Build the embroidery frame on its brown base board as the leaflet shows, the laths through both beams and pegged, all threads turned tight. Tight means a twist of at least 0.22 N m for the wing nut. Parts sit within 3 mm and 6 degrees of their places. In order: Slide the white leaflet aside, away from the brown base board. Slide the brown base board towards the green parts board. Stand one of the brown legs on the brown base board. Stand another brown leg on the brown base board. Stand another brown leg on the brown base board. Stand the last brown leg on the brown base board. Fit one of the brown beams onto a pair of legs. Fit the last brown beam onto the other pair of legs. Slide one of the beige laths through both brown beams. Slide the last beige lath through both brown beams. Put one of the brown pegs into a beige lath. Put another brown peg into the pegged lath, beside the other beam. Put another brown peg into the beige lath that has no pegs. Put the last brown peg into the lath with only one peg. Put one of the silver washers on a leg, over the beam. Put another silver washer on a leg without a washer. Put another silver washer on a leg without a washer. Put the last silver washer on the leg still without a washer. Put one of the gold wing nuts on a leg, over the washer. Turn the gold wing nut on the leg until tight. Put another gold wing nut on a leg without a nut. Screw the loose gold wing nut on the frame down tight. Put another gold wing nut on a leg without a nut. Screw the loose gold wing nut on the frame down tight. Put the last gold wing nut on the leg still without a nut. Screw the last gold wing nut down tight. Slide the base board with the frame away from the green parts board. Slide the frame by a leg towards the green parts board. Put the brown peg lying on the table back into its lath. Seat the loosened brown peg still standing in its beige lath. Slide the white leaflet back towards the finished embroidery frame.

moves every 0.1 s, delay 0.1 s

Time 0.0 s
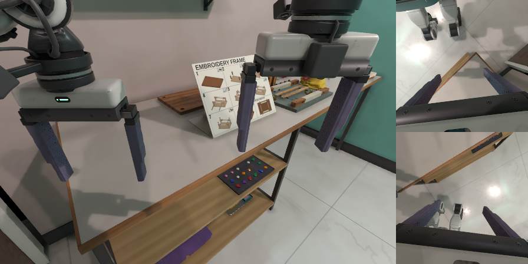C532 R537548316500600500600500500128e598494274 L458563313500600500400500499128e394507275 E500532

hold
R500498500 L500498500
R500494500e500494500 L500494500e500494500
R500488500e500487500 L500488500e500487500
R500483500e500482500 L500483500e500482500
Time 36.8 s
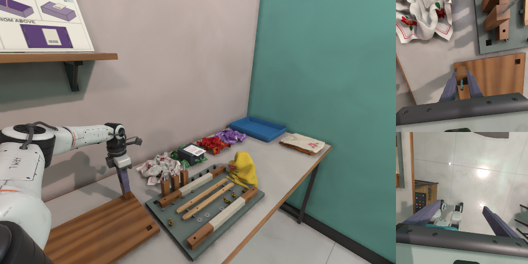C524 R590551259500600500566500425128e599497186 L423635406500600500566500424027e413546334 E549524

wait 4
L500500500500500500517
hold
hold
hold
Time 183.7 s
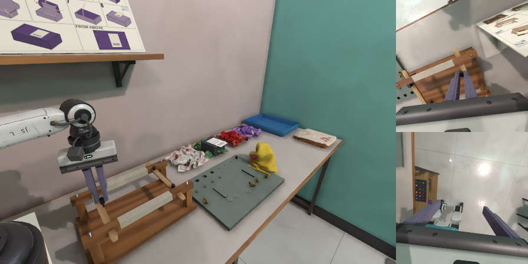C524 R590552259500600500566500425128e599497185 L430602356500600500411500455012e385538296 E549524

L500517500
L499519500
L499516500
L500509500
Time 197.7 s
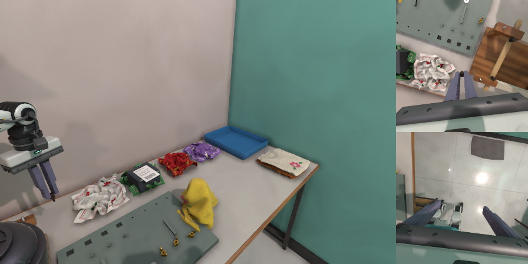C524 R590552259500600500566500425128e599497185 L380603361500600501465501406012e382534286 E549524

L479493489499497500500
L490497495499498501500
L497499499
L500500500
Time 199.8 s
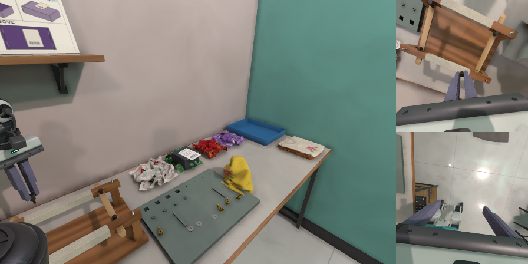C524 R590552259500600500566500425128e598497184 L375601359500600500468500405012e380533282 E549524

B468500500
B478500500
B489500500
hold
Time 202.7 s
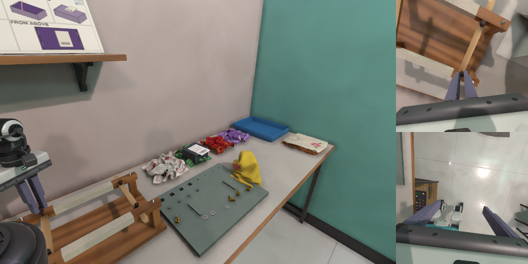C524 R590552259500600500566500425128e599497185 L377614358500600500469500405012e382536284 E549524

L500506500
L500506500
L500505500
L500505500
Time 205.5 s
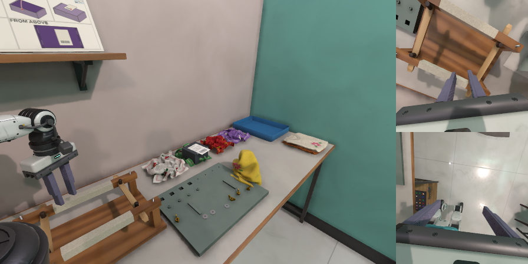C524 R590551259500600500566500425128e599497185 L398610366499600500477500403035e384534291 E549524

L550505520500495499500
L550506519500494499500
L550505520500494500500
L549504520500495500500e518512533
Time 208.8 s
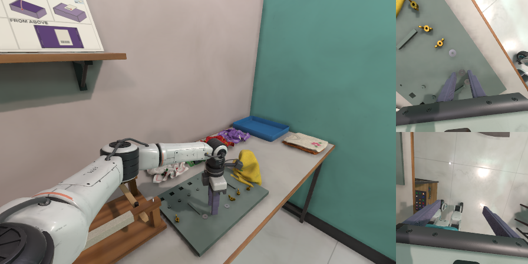C524 R590551259500600500566500425128e599497185 L516644386499600500521500402035e454562346 E549524

L500509500
L500505501
hold
hold
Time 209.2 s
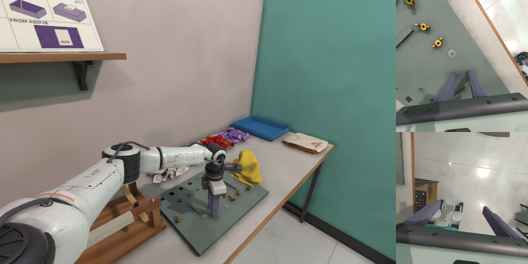C524 R590551259500600500566500425128e599497185 L516648386500600500521500402035e454563346 E549524

hold
L500500500500500500465
hold
hold
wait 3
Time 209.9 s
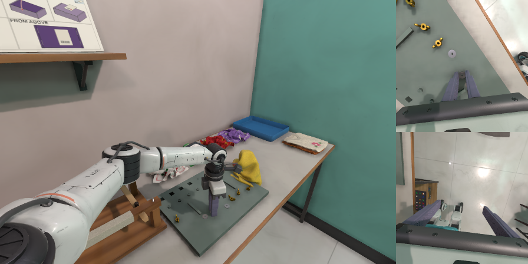C524 R590551259500600500566500425128e599497185 L516648386500600500521500402020e454563346 E549524

hold
hold
L500492500
L499481499
L496467499
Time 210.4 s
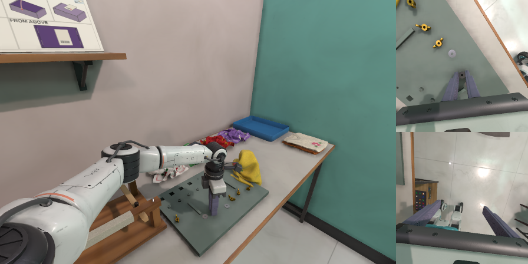C524 R590551259500600500566500425128e599497185 L516645386500600500521500402020e454563346 E549524

L490458498
L481456495
L472459492
L463466491
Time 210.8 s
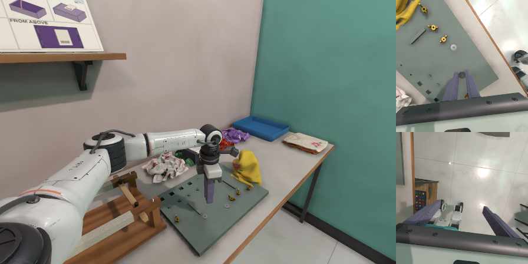C524 R590551259500600500566500425128e599497185 L508625384501600501521501402020e442555346 E549524

L457473489
L453480488
L451485488
L450489487
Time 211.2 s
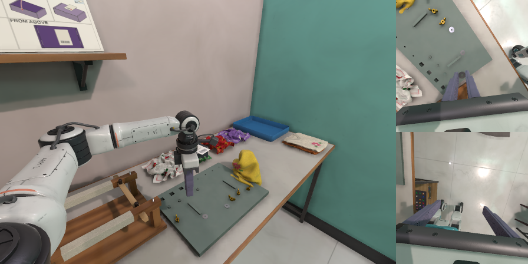C524 R590551259500600500566500425128e599497185 L490616380501600501521501402020e428550342 E549524

L450490487
L451490488
L454491488499500501500
L465494491
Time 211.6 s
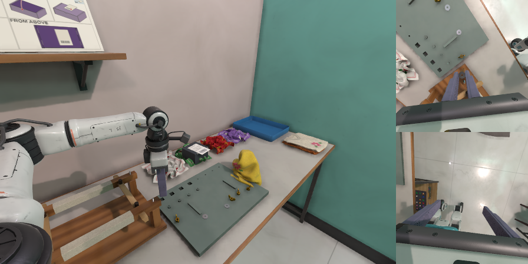C524 R590551259500600500566500425128e599497186 L466611373500600501521500402020e406543328 E549524

L477496494
L489498497
hold
hold
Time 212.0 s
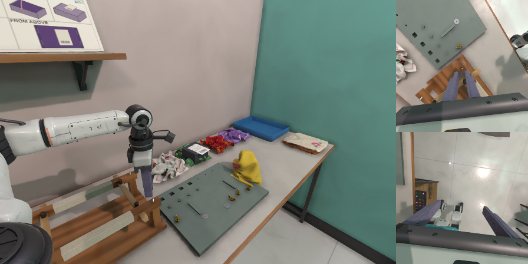C524 R590551259500600500566500425128e599497185 L460610372500600500521500402020e402541324 E549524

hold
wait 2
L500501500
L501503501
L502504501
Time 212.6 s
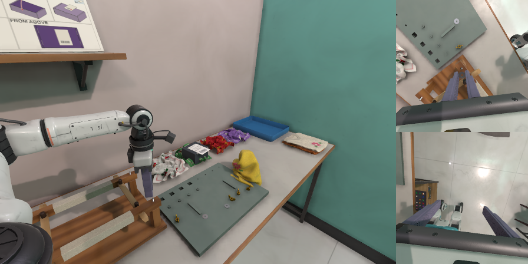C524 R590551259500600500566500425128e599497185 L460610372500600500521500402020e402541325 E549524

L503505501
L503505501
L503504501
L503504501
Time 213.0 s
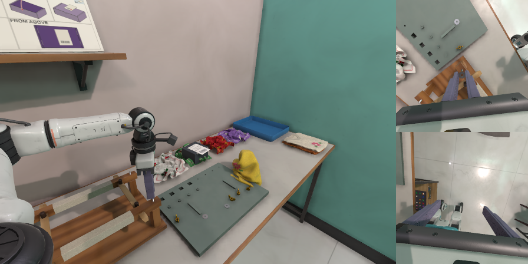C524 R590551259500600500566500425128e599497185 L461612372500600500521500402020e403541325 E549524

L503505500
L502505500
L501505500
L500505501
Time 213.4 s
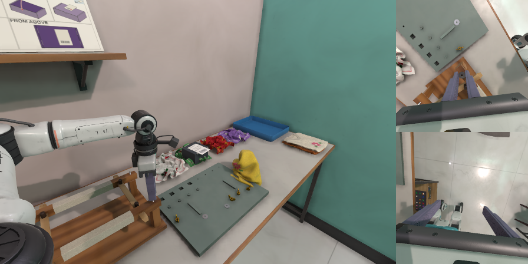C524 R590551259500600500566500425128e599497185 L462615372500600500521500402020e404542326 E549524

L500505501
L500505500
L500505499
L500508500
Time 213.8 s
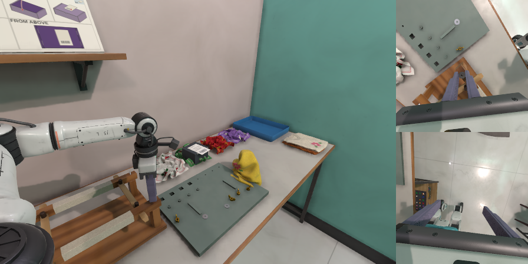C524 R590551259500600500566500425128e599497186 L462616373500600500521500402020e404542327 E549524

L500501500
L500500500
hold
hold
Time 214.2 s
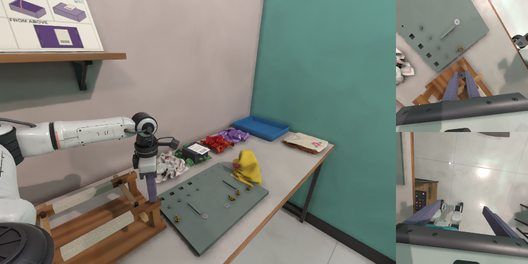C524 R590551259500600500566500425128e599497185 L463616373500600500521500402020e404542326 E549524

hold
hold
L498493499
L496487499
L495485499
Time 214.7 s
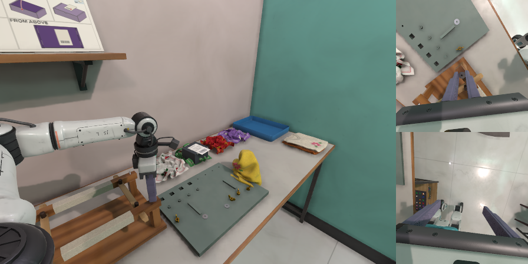C524 R590551259500600500566500425128e599497185 L462614372500600500521500402020e403541326 E549524

L495488499
L497493499
hold
hold
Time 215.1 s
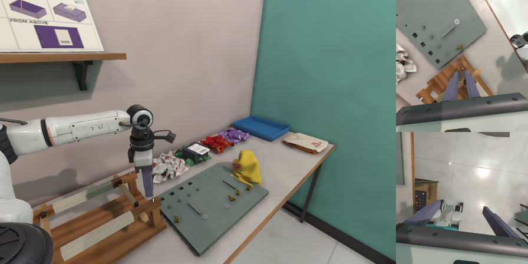C524 R590551259500600500566500425128e599497185 L460610372500600500521500402020e402541325 E549524

hold
L500501501
L501503501
L503505501
L503505501
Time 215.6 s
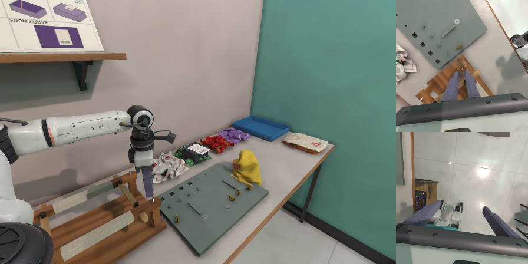C524 R590551259500600500566500425128e599497185 L461610372500600500521500402020e402541325 E549524

L503504501
L503504500
L503505500
L503505501
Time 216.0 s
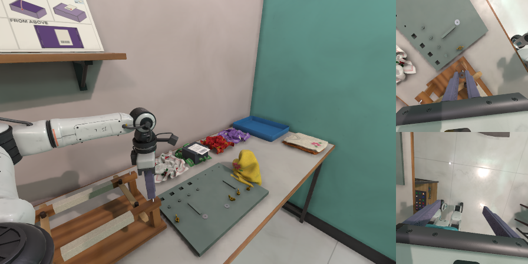C524 R590551259500600500566500425128e599497185 L462612373500600500521500402020e403541326 E549524

L502505501
L501505500
L500505500
L500505500
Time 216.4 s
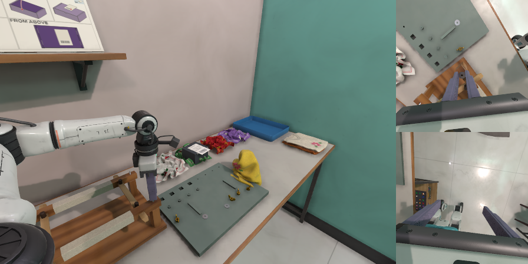C524 R590551259500600500566500425128e599497185 L463615373500600500521500402020e404542327 E549524

L500505500
L500505500
L500507500
L500500500
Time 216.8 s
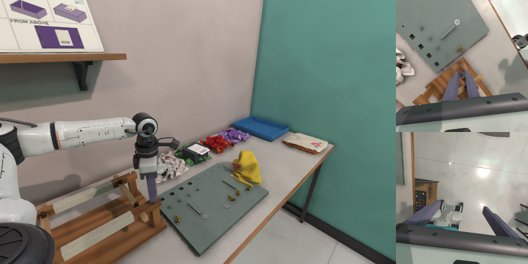C524 R590551259500600500566500425128e599497186 L463616373500600500521500402020e404542327 E549524

hold
hold
hold
hold
hold
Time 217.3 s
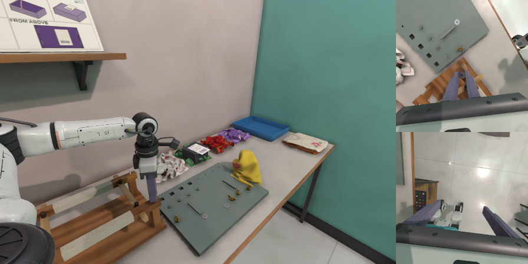C524 R590551259500600500566500425128e599497186 L463616373500600500521500402020e404542327 E549524

L498494500
L496487499
L495485499
L494488499
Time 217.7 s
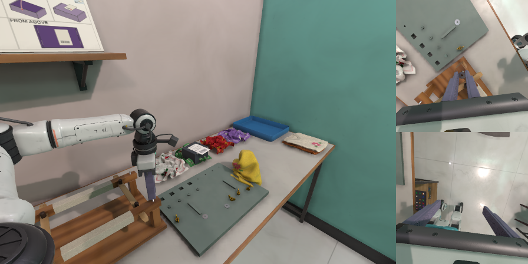C524 R590551259500600500566500425128e599497185 L462612373500600500521500402020e403541326 E549524

L496493499
hold
hold
hold
L505496500500502500500
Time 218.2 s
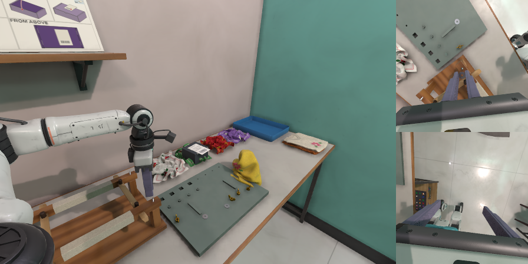C524 R590551259500600500566500425128e599497185 L460610372500600500521500402020e402540325 E549524

L512493500500505500500
L523502500500510500500
L532514499500514500500
L536523499500516500500
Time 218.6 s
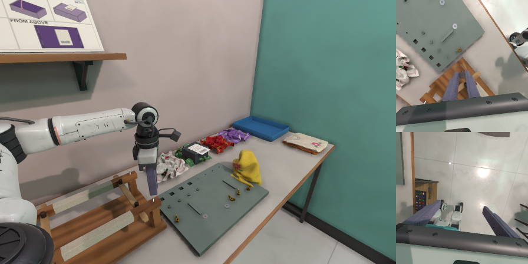C524 R590551259500600500566500425128e599497186 L466609372500600500513500401020e405542328 E549524

L536527499500516500500
L536530499500516499500
L534533499500515499500
L530537499501513500500
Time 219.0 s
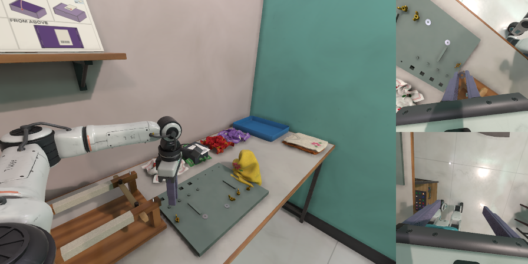C524 R590551259500600500566500425128e599497185 L484622372500600499485499401020e419550338 E549524

L526539499501511500500
L519538499501508499500
L511535499500505499500
L505525500
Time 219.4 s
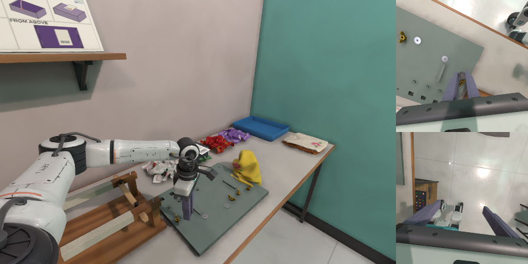C524 R590551259500600500566500425128e599497185 L493637371499600500471500404020e426556341 E549524

L502514500
L500505500501501500500
L500501500
L500500500500500500500
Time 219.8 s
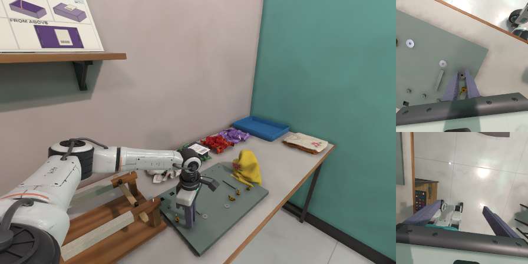C524 R590551259500600500566500425128e599497185 L495645371500600500468500405020e428558341 E549524

hold
hold
L500502500
L500504500
L500504500
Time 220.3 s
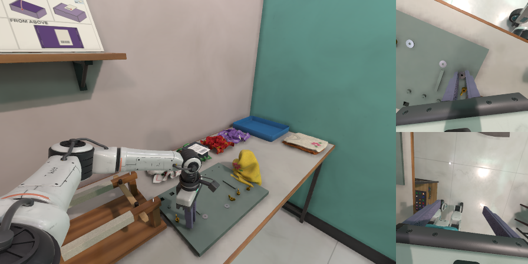C524 R590551259500600500566500425128e599497185 L495646371500600500469500405020e429559341 E549524

L500504500
L500505500
L500505500
L500504500
